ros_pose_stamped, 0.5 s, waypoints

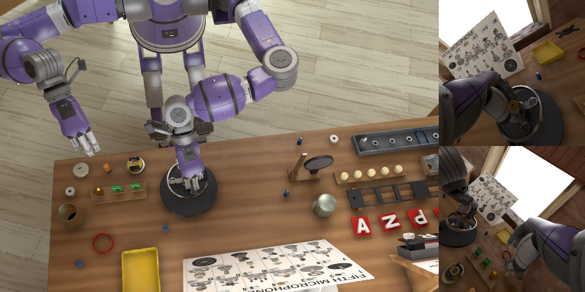R 468 -245 243, 20 7 -98, 92 33 21, 36, tips 15 21 124, 24 72 125, 6 72 125, -10 40 66. L 541 -6 103, 0 -1 -100, -98 -20 1, 31, tips 15 -24 125, 23 -70 125, 6 -69 125, -10 -40 66. Base. Camera 988 -13 1147, -45 10 -89, 16 99 3
right_pose: {position: {x: 0.4677, y: -0.2454, z: 0.2431}, orientation: {x: 0.572, y: 0.813, z: 0.086, w: 0.063}}
right_gripper: {position: 0.0359}
right_thumb: {thumb_x: 0.0151, thumb_y: 0.0212, thumb_z: 0.1241}
right_index: {index_x: 0.0236, index_y: 0.0722, index_z: 0.1254}
right_middle: {middle_x: 0.0060, middle_y: 0.0721, middle_z: 0.1253}
right_ring: {ring_x: -0.0097, ring_y: 0.0399, ring_z: 0.0661}
left_pose: {position: {x: 0.5414, y: -0.0056, z: 0.1030}, orientation: {x: 0.775, y: -0.632, z: 0.002, w: 0.006}}
left_gripper: {position: 0.0306}
left_thumb: {thumb_x: 0.0149, thumb_y: -0.0240, thumb_z: 0.1245}
left_index: {index_x: 0.0234, index_y: -0.0696, index_z: 0.1251}
left_middle: {middle_x: 0.0061, middle_y: -0.0695, middle_z: 0.1251}
left_ring: {ring_x: -0.0100, ring_y: -0.0403, ring_z: 0.0657}
base: {forward: 0.0000, left: 0.0000, turn_left: 0.000}

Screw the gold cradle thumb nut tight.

right_pose: {position: {x: 0.4677, y: -0.2454, z: 0.2434}, orientation: {x: 0.572, y: 0.813, z: 0.087, w: 0.063}}
right_gripper: {position: 0.0361}
right_thumb: {thumb_x: 0.0152, thumb_y: 0.0209, thumb_z: 0.1242}
right_index: {index_x: 0.0236, index_y: 0.0719, index_z: 0.1255}
right_middle: {middle_x: 0.0060, middle_y: 0.0723, middle_z: 0.1253}
right_ring: {ring_x: -0.0097, ring_y: 0.0399, ring_z: 0.0654}
left_pose: {position: {x: 0.5406, y: -0.0059, z: 0.1027}, orientation: {x: 0.992, y: -0.128, z: 0.001, w: 0.000}}
left_gripper: {position: 0.0307}
left_thumb: {thumb_x: 0.0148, thumb_y: -0.0241, thumb_z: 0.1245}
left_index: {index_x: 0.0234, index_y: -0.0693, index_z: 0.1250}
left_middle: {middle_x: 0.0061, middle_y: -0.0695, middle_z: 0.1250}
left_ring: {ring_x: -0.0100, ring_y: -0.0406, ring_z: 0.0651}
